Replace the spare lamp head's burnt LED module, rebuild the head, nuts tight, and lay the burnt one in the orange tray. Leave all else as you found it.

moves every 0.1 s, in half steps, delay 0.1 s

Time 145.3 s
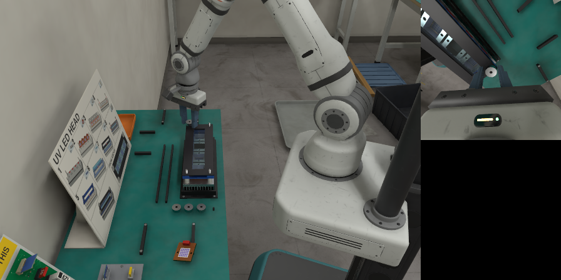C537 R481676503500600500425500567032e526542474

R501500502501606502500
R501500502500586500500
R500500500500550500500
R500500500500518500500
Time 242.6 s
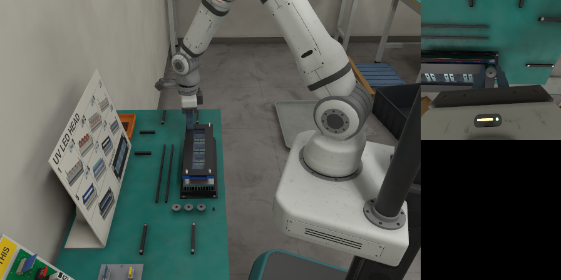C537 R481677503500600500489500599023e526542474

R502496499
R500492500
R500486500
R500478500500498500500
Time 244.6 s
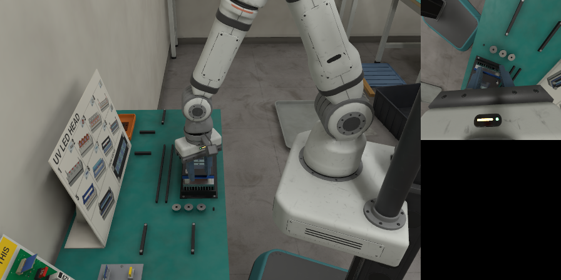C537 R492671433500600501416500446038e534530437

R502542477499410498500
R499558493500410500500
R500568500498416501500
R501566502498428501500
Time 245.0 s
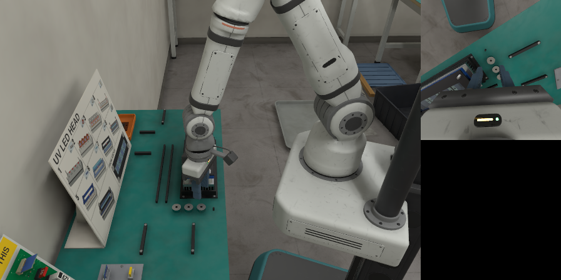C537 R492679428500600500459500409038e527534433

R500550500500448500500
R500530500500468500500
R500512500500486500500
R501504502500496500500
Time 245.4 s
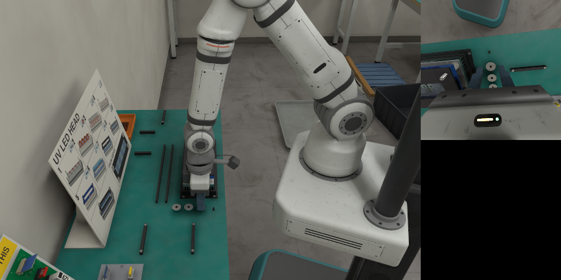C537 R492690428500600500500500400038e516541432

hold
hold
hold
R500506500
R500516500
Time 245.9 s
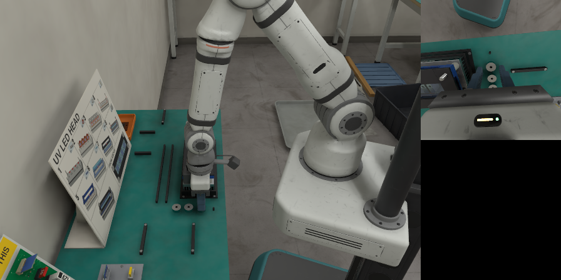C537 R492690429500600500501500400038e516542432

R500524500
R500528500
R500524500
R500516500
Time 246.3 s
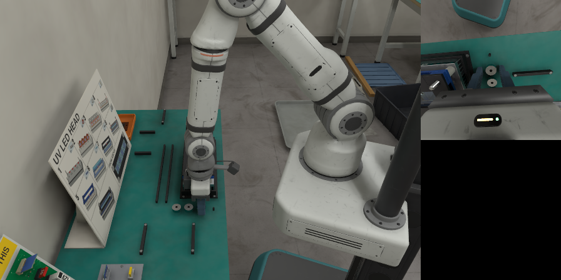C537 R492695429500600500500500400038e512545431

R500508500
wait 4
R500500500500500500462
hold
hold
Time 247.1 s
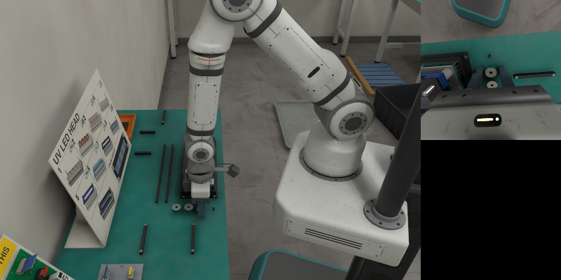C537 R492697429500600500500500400038e510547431

hold
hold
R500500500
R500496500
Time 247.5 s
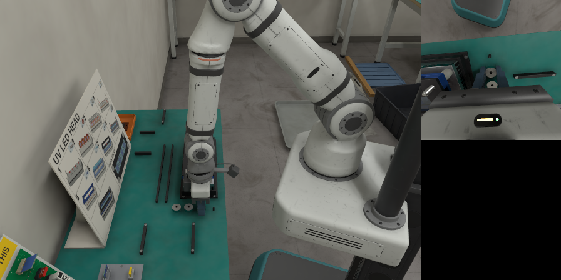C537 R492697429500600500500500400023e510547431

R500486500
R500468500
R500446500
R500424500500492500500
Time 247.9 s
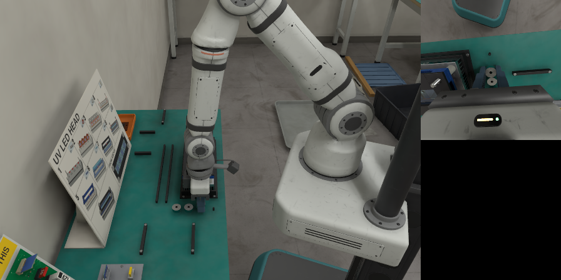C537 R492692429500600500500500400023e512545431

R500406500500476500500
R501402502500450500500
R503410503500418500500
R503432510502396499500
